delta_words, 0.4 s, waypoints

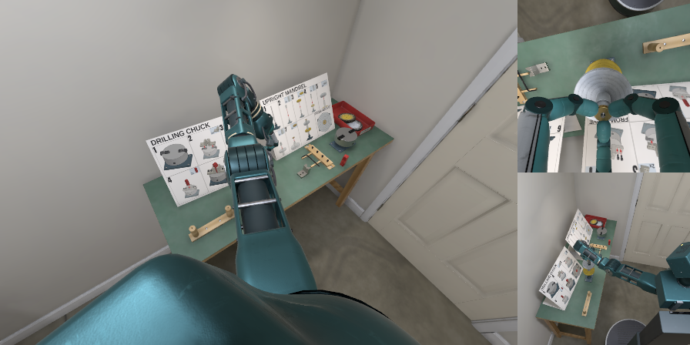R -1 564 535, 0 100 0, -99 0 12, 18, tips 0 -17 136, 14 8 136, -16 9 136. Base. Head 46 52. Camera 825, 0 79 61, 100 0 0

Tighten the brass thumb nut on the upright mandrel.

R right 1 down 1 away 1 ccw 9 open 2t500498500i501500500m499500500 B500500500
